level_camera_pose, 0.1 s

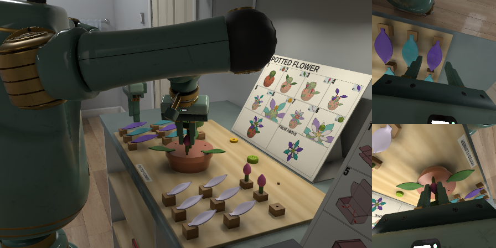R 1 330 844, 4 96 29, -99 0 13, 18. L -177 359 1140, 0 100 1, -36 -1 93, 57. Base. Camera 434, 0 32 95, 100 1 0
R500582461504596529401500513018 L456590535500600501464499593057 B500500500

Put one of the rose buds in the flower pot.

R500583461504595529401500513008
